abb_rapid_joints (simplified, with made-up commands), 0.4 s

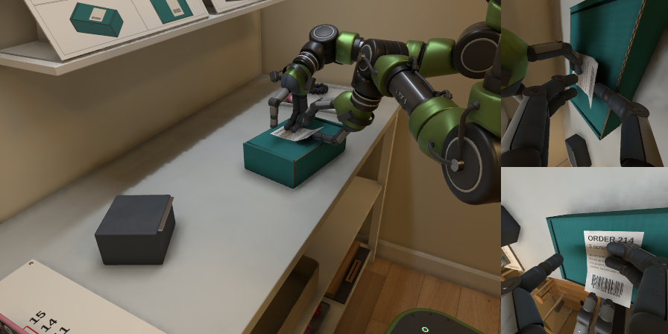R joints -13 14 80 66 -79 97, 542 55 877, 1 46 -89, 2 -89 -46, 59, tips 0 -39 137, 12 38 138, -12 36 138. L joints -39 -10 112 -10 -89 39, 470 24 887, 83 1 -55, -55 -1 -83, 22, tips 0 22 145, 12 -18 147, -12 -18 147. Torso joints 672. Base. Camera -5 747 1289, 59 -62 -51, -74 -67 -4
T_ROB_R: MoveAbsJ [-13.4,14.1,79.6,66.3,-79.3,96.9], v10, fine, tool0;
T_ROB_R: g_MoveTo 58.9;
T_ROB_R: Set_thumb [0.0,-38.8,136.9];
T_ROB_R: Set_index [11.5,38.0,138.0];
T_ROB_R: Set_middle [-11.5,36.4,138.1];
T_ROB_L: MoveAbsJ [-39.4,-10.2,111.9,-10.4,-89.0,39.5], v10, fine, tool0;
T_ROB_L: g_MoveTo 22.1;
T_ROB_L: Set_thumb [0.0,21.5,145.2];
T_ROB_L: Set_index [11.5,-17.8,146.9];
T_ROB_L: Set_middle [-11.5,-17.6,146.9];
Set_torso [671.5];
Set_base [0.0,0.0,0.0];

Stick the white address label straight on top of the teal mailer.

T_ROB_R: MoveAbsJ [-13.1,14.0,78.4,67.1,-79.1,95.5], v20, fine, tool0;
T_ROB_R: g_MoveTo 68.7;
T_ROB_R: Set_thumb [0.0,-38.4,137.5];
T_ROB_R: Set_index [11.5,41.6,139.0];
T_ROB_R: Set_middle [-11.5,50.8,140.1];
T_ROB_L: MoveAbsJ [-39.5,-10.4,112.2,-10.3,-89.5,39.5], v10, fine, tool0;
T_ROB_L: g_MoveTo 17.9;
T_ROB_L: Set_thumb [0.0,17.5,144.2];
T_ROB_L: Set_index [11.5,-18.4,146.9];
T_ROB_L: Set_middle [-11.5,-18.1,146.9];
